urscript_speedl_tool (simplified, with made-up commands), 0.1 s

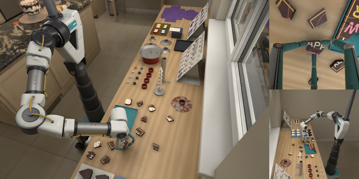R -112 966 466, 0 100 0, 51 0 86, 45, tips 0 -28 199, 27 15 200, -24 14 200. Base. Camera 1002, -4 72 69, 100 5 0

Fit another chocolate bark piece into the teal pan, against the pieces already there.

speedl(in_tool([0.027, 0.067, -0.029, 0.00, 0.00, -1.68]), a=5)
rq_move(211)
set_thumb([0.000, 0.000, 0.000])
set_index([0.000, 0.000, 0.000])
set_middle([0.000, 0.000, 0.000])
set_base([0.000, 0.000, 0.00])
